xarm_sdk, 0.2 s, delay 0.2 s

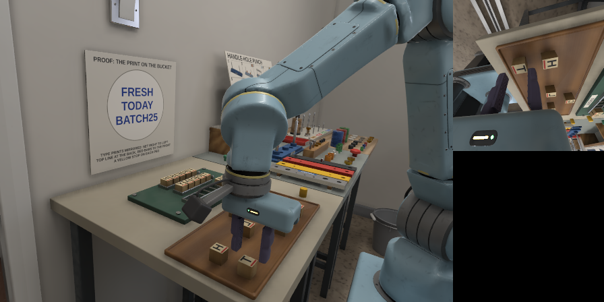R 334 329 53, 0 -1 -100, 100 0 0, 35. Camera 170 663 291, 50 -83 -25, -84 -53 8
arm.set_servo_cartesian([334.1, 328.8, 52.6, 179.7, 0.4, 90.2])
arm.set_gripper_position(416)

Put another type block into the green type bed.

arm.set_servo_cartesian([331.4, 329.1, 33.9, 179.8, 0.4, 90.2])
